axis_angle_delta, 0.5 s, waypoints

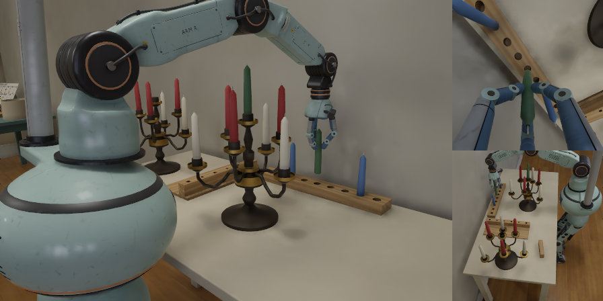R 669 -39 884, 0 -1 -100, -43 91 -1, 14, tips 0 -15 147, 13 7 147, -13 8 147. Base. Camera -279 -643 1172, 65 72 -26, 74 -68 -3

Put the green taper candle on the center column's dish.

position: -7.1 12.6 11.7; rotation: -0.02 0.02 1.00 11.8; gripper: 0.0; thumb: 0.0 1.1 -0.5; index: -1.5 -0.8 -0.8; middle: 1.3 -0.9 -0.7
